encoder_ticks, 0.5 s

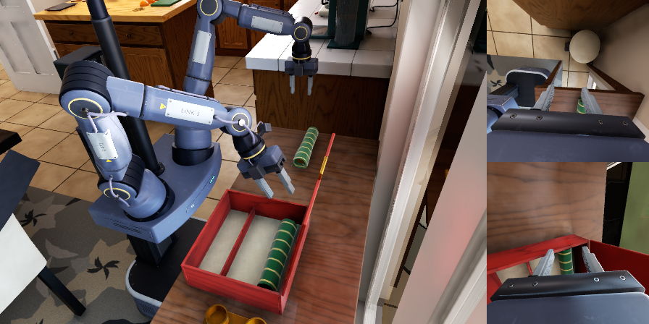R joints -17 19 9 108 -48 44 -38, 492 -104 115, 47 1 -88, 88 2 47, 55. L joints 48 12 33 90 -27 76 -99, 406 417 133, 0 0 -100, 100 1 0, 53. Torso joints 383. Base. Camera 706 -702 719, -36 70 -62, 92 39 -9
1850,2267,2146,3281,1503,2543,1616,55,2591,2181,2422,3071,1746,2911,918,53,383,0,0,2048

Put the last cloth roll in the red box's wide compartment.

1680,2406,2162,3206,1450,2611,1827,55,2592,2181,2422,3071,1747,2911,918,53,383,0,0,2048
